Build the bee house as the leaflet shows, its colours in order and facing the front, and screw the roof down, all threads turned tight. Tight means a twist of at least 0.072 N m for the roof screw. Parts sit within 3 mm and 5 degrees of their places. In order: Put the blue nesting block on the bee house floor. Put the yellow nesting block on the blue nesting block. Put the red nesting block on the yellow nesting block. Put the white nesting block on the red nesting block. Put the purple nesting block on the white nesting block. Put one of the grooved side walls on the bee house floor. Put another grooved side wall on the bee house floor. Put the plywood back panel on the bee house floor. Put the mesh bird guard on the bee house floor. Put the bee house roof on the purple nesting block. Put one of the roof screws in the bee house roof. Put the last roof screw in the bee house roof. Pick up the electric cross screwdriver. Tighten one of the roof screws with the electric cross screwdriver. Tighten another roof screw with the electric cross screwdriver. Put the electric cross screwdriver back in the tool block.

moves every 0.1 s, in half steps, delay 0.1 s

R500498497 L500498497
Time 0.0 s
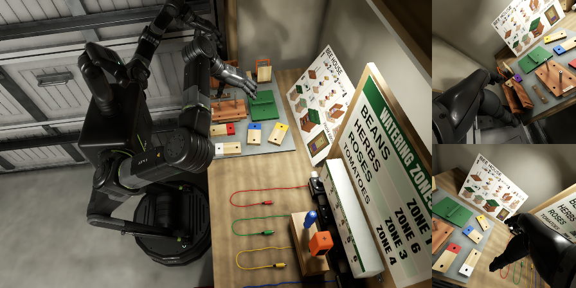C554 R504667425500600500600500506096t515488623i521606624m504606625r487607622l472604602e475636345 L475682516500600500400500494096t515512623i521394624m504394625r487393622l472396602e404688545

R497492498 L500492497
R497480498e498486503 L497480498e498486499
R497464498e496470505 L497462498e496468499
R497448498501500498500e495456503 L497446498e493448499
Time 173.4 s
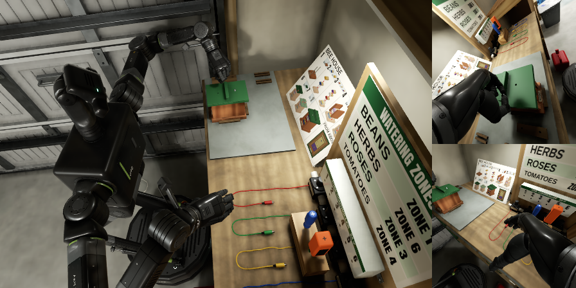C554 R481685334483587547594500534096t515488623i521606624m504606625r487607622l472604602e421676247 L487706483506599489451512586000t518466606i519445607m506457571r490459563l479461557e402681518

L495522455500522500500
L499526466
L499520482500502500500
hold
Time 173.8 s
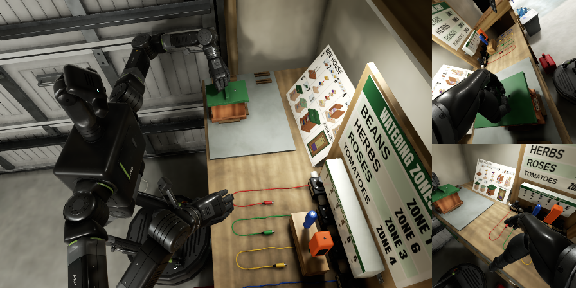C554 R481685334483587547594500534096t515488623i521606624m504606625r487607622l472604602e421676247 L486710474504599489466512593000t518466606i519445607m506457571r490459563l479461557e405680518

hold
hold
L502500501
L502502501
L500504500
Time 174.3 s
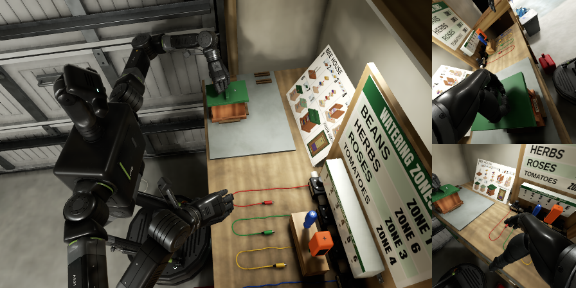C554 R481685334483587547594500534096t515488623i521606624m504606625r487607622l472604602e421676247 L485711473504599489466512593000t518466606i519445607m506457571r490459563l479461557e405680518

hold
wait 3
L498498499
hold
hold
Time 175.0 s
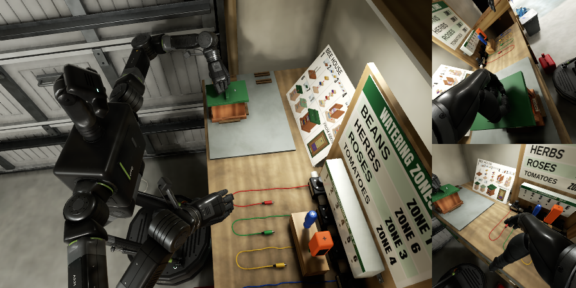C554 R481685334483587547594500534096t515488623i521606624m504606625r487607622l472604602e421676247 L485712473504599489466512593000t518466606i519445607m506457571r490459563l479461557e405680518

hold
L501502498
L501504498
L501504498
hold
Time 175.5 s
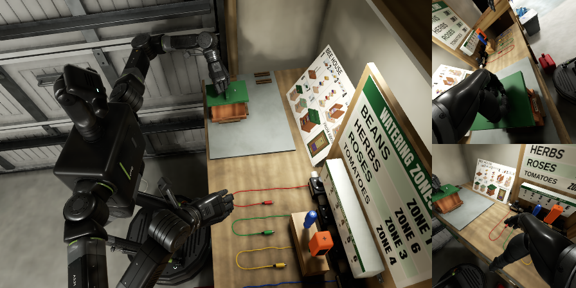C554 R481685334483587547594500534096t515488623i521606624m504606625r487607622l472604602e421676247 L485713473504599489466512593000t518466606i519445607m506457571r490459563l479461557e404680518

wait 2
L501500498
L501502498
L501504498
L501504498
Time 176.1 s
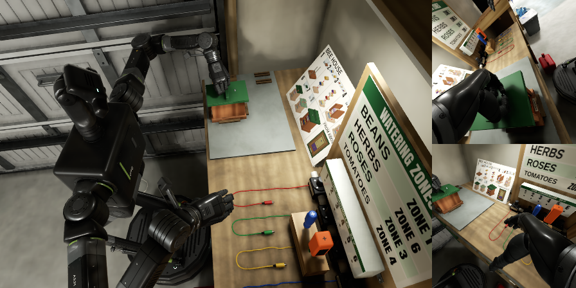C554 R481685334483587547594500534096t515488623i521606624m504606625r487607622l472604602e421676247 L485713473504599489466512593000t518466606i519445607m506457571r490459563l479461557e405680518

L500504500i500501500
Li500501500
Lt500501500i500499500
Lt500502501i500498500
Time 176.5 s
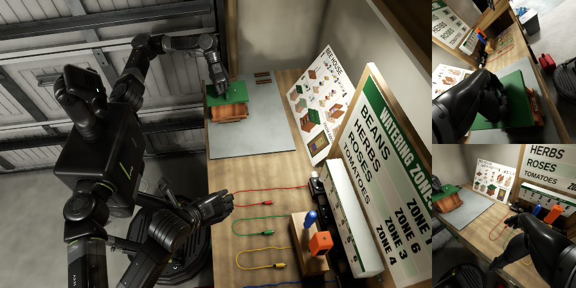C554 R481685334483587547594500534096t515488623i521606624m504606625r487607622l472604602e421676247 L485714473504599489466512593000t518466606i519445608m506457571r490459563l479461557e404680518

Lt500504501i500497500
Lt500504500i499496500
Lt500505500
hold
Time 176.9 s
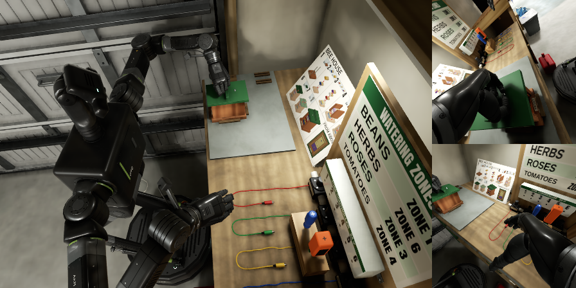C554 R481685334483587547594500534096t515488623i521606624m504606625r487607622l472604602e421676247 L485714473504599489466512593004t518468606i519442608m506457571r490459563l479461557e404680518

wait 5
Lt500501501
hold
hold
L500486500t500503501i500496500m500500501r500500501l500500501
L500474500t500504501m500500502r500500502l500500502
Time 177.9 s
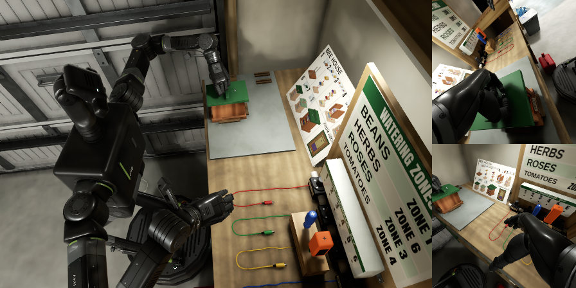C554 R481685334483587547594500534096t515488623i521606624m504606625r487607622l472604602e421676247 L485714473504599489466512593008t518471606i518440608m506457571r490459563l479461557e404680518

L501476498t500501500i500496500
Lt500498500m500500502
Lt500497500r500501501
hold
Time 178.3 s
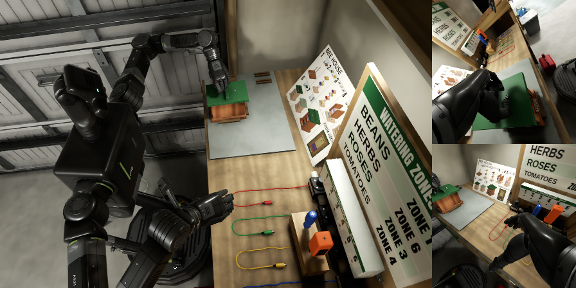C554 R481685334483587547594500534096t515488623i521606624m504606625r487607622l472604602e421676247 L485711473504599489466512593011t518472606i518436608m506457573r490459565l479461559e405680518

Lt500499500
L501490498500498500500
L501476498500492500500
L500470497500486500500
L498472499500476500500
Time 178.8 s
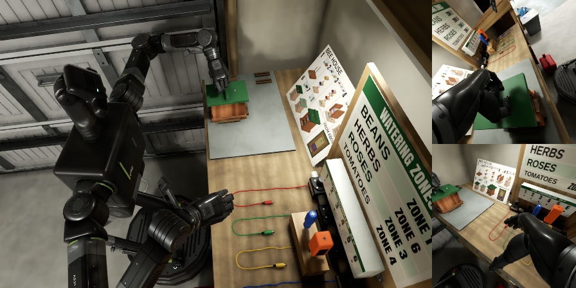C554 R481685334483587547594500534096t515488623i521606624m504606625r487607622l472604602e421676247 L486709473504599489464512593010t518471606i518436608m506457574r490460566l479461559e405680518

L498478499500470500500
L500480500500468500500
L501484498500472500500
L501486498500476500500
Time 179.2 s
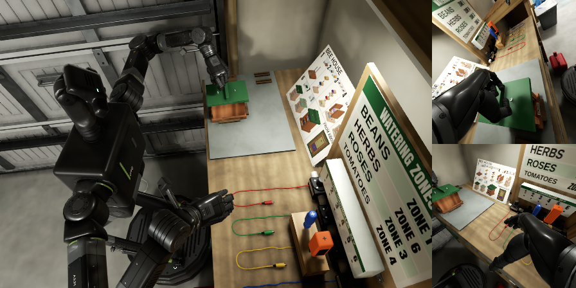C554 R481685334483587547594500534096t515488623i521606624m504606625r487607622l472604602e421676247 L485704473506599490448512585010t518471606i518436608m506457574r490460566l479461559e401681518

L500490497500484500500
hold
hold
hold
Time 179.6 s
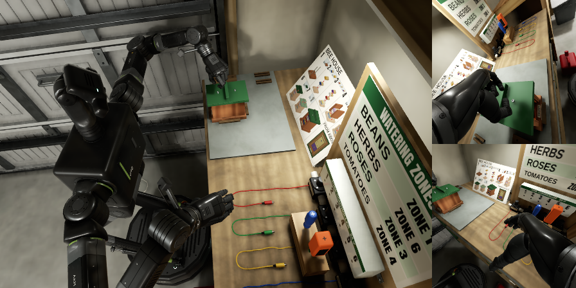C554 R481685334483587547594500534096t515488623i521606624m504606625r487607622l472604602e421676247 L485702473508599490439512578010t518471606i518436608m506457574r490460566l479461559e399682518

hold
hold
L501500498
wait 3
B500501504
B501502515
B503505532
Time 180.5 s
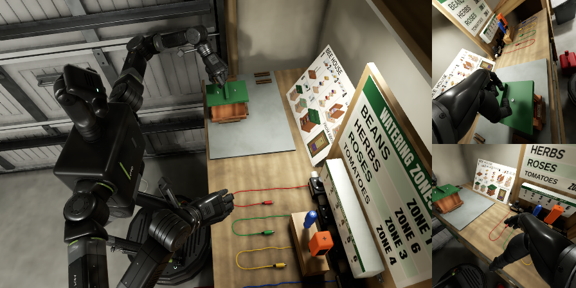C554 R481685335483587547594500535096t515488623i521606624m504606625r487607622l472604602e421676247 L485703474508599491438512578010t518471606i518436608m506457574r490460566l479461559e399682518

L502500501 B504507548
B505509559
B505510567
B505511572
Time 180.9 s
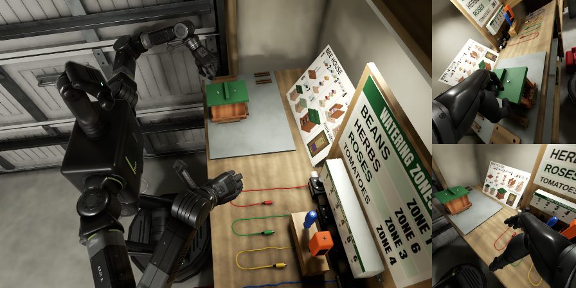C554 R489685352476587544588500548096t515488623i521606624m504606625r487607622l472604602e439676254 L472703489509599492428512568010t518471606i518436608m506457574r490460566l479461559e383682520

B505511570
B505510563
B505509554
B503506541
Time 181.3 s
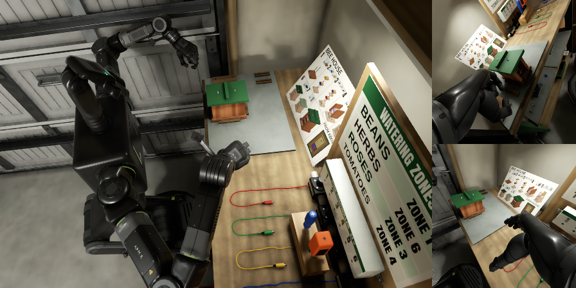C554 R495685376468587538577500564096t515488623i521606624m504606625r487607622l472604602e466676271 L451703508511599493416512552010t518471606i518436608m506457574r490460566l479461559e358682520

B502503524
hold
hold
hold
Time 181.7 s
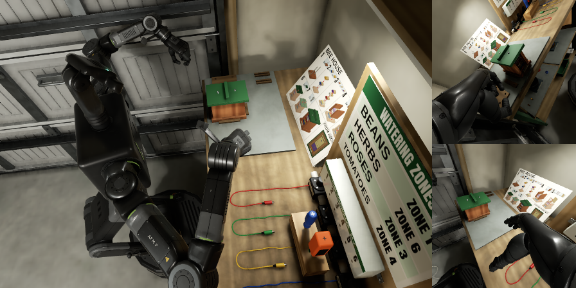C554 R496685383466587536573500569096t515488623i521606624m504606625r487607622l472604602e476676279 L444703512511599494413512547010t518471606i518436608m506457574r490460566l479461559e347682519

hold
hold
hold
Ri501500500r500495501
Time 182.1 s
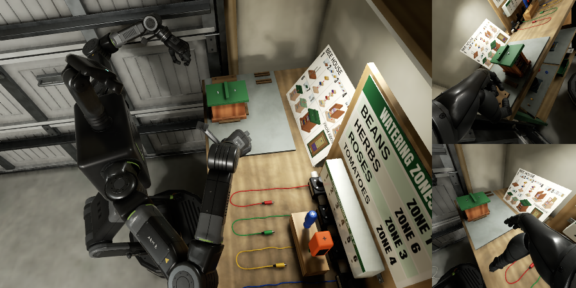C554 R496685383466587537573500569096t515488623i521606624m504606625r487607622l472604602e475676279 L444703512511599494413512547010t518471606i518436608m506457574r490460566l479461559e348682519

Rm501500500r500472499l501485506
Ri502500500m502500500r501440477l505454502
Rr502440452l507436478
Rr504464447l506451454
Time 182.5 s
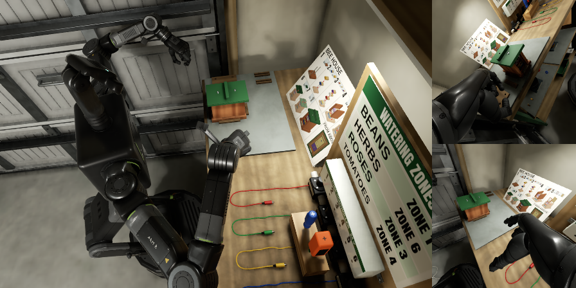C554 R496685383466587537573500569096t515488623i523605624m505606625r486561612l473574609e475676279 L445703512511599494413512547010t518471606i518436608m506457574r490460566l479461559e348682519

Rl504479458
Rl501498479
Rl500502494
R506498492498504499500t500501500i501498501r500500499l501501496
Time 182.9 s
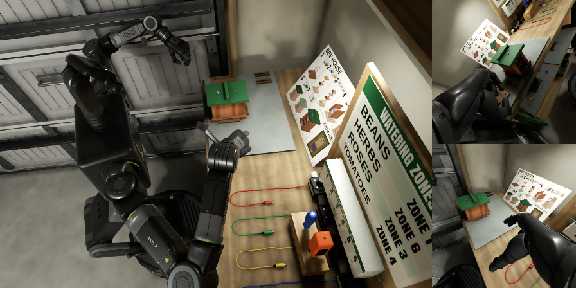C554 R496685383466587537573500569096t515488623i523606624m506606625r490540567l478538563e475676279 L444703512511599494413512547010t518471606i518436608m506457574r490460566l479461559e348682519

R517494478492514494500t500506502i500495502m500497501r500500498
R532490459484526488500t500503501i500493501m500496500r500500499
R550486440474538482500t500506501m500495500l500500499
R562484427466546481500t500505500i500497499m500493499
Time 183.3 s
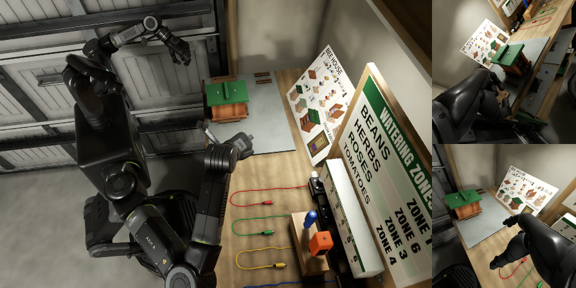C554 R500684378475591534580500560095t515491624i523599626m506603626r490540566l479539560e474675278 L445703512511599494413512547010t518471606i518436608m506457574r490460566l479461559e348682519

R570482420464552482500t500505500i500497500m500496500
R573484417461550485500t500507500i500495500m500493500
R577486415463546489500t500505500i500494500
R578488414468540493500t500505500m500491500
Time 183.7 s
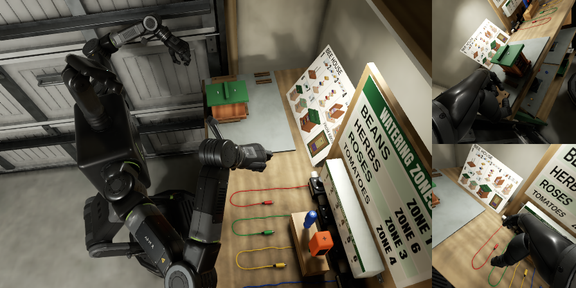C554 R514681361494599516595501530081t515499624i523594626m506596625r490540566l479539560e475671279 L444703512511599494413512547010t518471606i518436608m506457574r490460566l479461559e348682519

R579492412475530496500t500505500i500496500m500495500
R579498412482520496500t500505500i500496500m500495500e489498491
R581502409488512499500t500504500m500498500e482502484
R580502408494506498500t500513500i500493500m500494499r500501498l500500498
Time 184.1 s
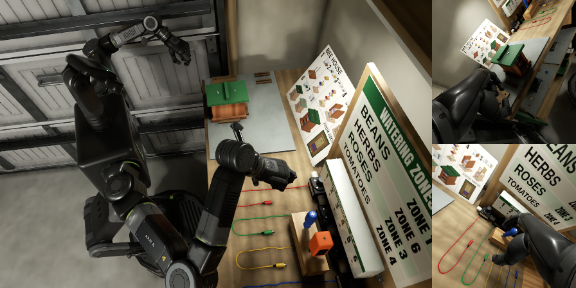C554 R530680344498600502599501511069t515505624i523589625m506589625r490540566l479539560e475670279 L445703512511599494413512547010t518471606i518436608m506457574r490460566l479461559e348682519

R578504406t500501500i500499500m500499500r500500501l501500500
R579506409r500500501
R579506409l500500501
R577508411m501500500
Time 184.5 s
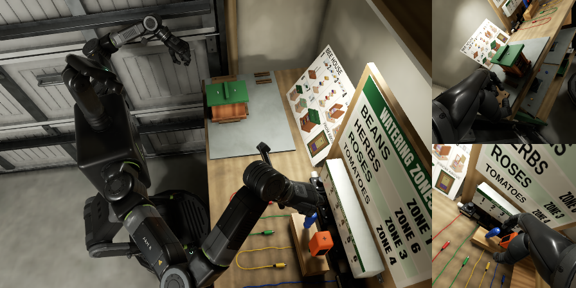C554 R545681326498600500600501510064t515508625i523587625m506587625r490540566l479539559e472671276 L445703512511599494413512547010t518471606i518436608m506457574r490460566l479461559e348682519

R574516415
R564526428t500501500i500499500m500499500
R549530447
R531524466
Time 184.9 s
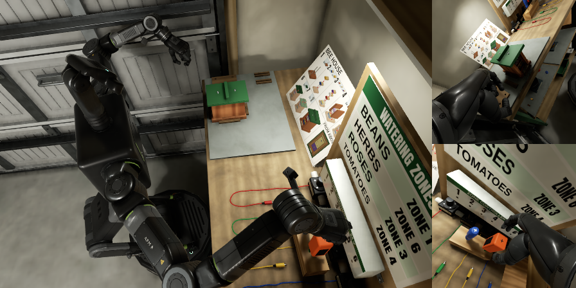C554 R559685310499600500600501510065t515507624i523587625m506587625r490540566l478539560e473672277 L445703512511599494413512547010t518471606i518436608m506457574r490460566l479461559e348682519

R515512484
hold
R499498502
hold
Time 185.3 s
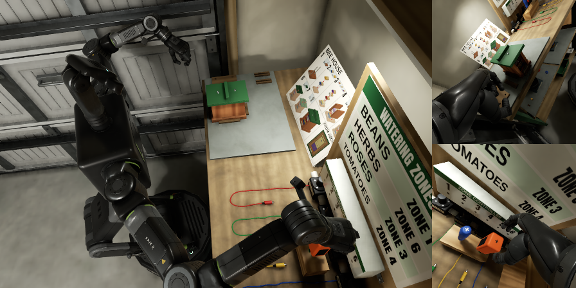C554 R562687307499600500600501510064t515507624i523586625m506587625r490540566l478539560e474673277 L445703512511599494413512547010t518471606i518436608m506457574r490460566l479461559e348682519

Rt500499500i500501500
R499512502
R498530503500498500500t500501500i500499500m500499500
R496546505t500504500i500498500m500498500r500500499
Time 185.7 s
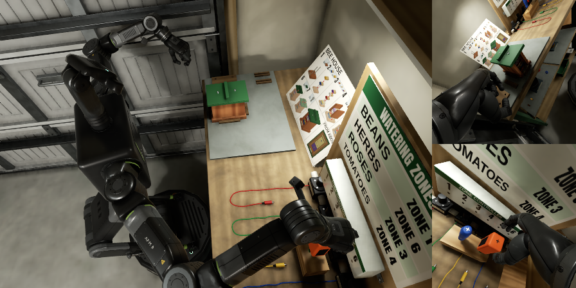C554 R561689307499600500600501510065t515507624i523587625m506587625r490540566l478539560e473673277 L445703512511599494413512547010t518471606i518436608m506457574r490460566l479461559e348682519

R498552503t500501500i500499500m500499500r500501500
R500550500t500503500i500498500m500498500r500501500
R500542500t499500500r500500501
R500526500t499500500
